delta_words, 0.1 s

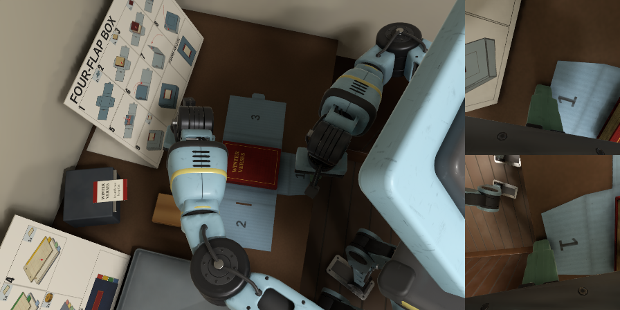R 230 930 322, 8 100 -1, -99 8 14, 0. L -96 929 373, -18 98 4, 97 18 -14, 0. Base. Camera 943, 2 93 38, 100 -3 0

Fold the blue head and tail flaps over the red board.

R left 3 up 6 away 1 tipaway 0 open 1 L right 2 up 5 tipaway 0 B500500500
